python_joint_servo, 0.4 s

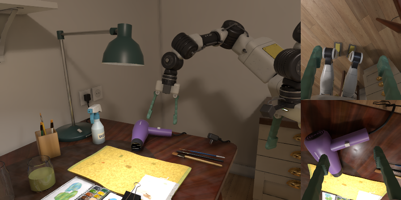R joints 15 135 28 95 -60 31 65, 678 -480 97, 24 7 -97, -89 41 -19, 100. L joints 170 0 -86 102 -84 40 -164, 457 -27 115, -9 0 -100, 0 -100 0, 124. Torso joints 122. Camera 946 408 441, -23 -94 -27, -97 25 -4
right.servo_j([0.269, 2.348, 0.484, 1.662, -1.040, 0.548, 1.138])
right.gripper.move(0.100)
left.servo_j([2.961, 0.007, -1.499, 1.785, -1.466, 0.694, -2.867])
left.gripper.move(0.124)
torso.move(0.122)

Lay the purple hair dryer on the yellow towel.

right.servo_j([0.043, 2.301, 0.552, 1.267, -0.865, 0.927, 1.021])
right.gripper.move(0.104)
left.servo_j([2.961, 0.006, -1.500, 1.783, -1.466, 0.695, -2.869])
